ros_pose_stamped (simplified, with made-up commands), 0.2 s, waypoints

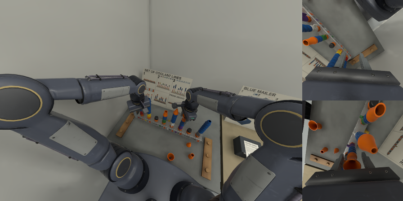R 432 -27 180, 1 -1 -100, 86 50 0, 56. L 322 226 238, 0 0 -100, -72 69 0, 42. Base. Camera 44 32 742, 60 26 -75, 40 -92 0
right_pose: {position: {x: 0.4320, y: -0.0270, z: 0.1797}, orientation: {x: 0.498, y: 0.867, z: -0.001, w: 0.004}}
right_gripper: {position: 0.0556}
left_pose: {position: {x: 0.3218, y: 0.2259, z: 0.2378}, orientation: {x: -0.391, y: 0.920, z: 0.000, w: 0.001}}
left_gripper: {position: 0.0419}
base: {forward: 0.0000, left: 0.0000, turn_left: 0.000}

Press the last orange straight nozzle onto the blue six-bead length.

right_pose: {position: {x: 0.4316, y: -0.0272, z: 0.1797}, orientation: {x: 0.498, y: 0.867, z: -0.001, w: 0.005}}
left_pose: {position: {x: 0.3213, y: 0.2258, z: 0.2375}, orientation: {x: -0.391, y: 0.920, z: 0.000, w: 0.001}}
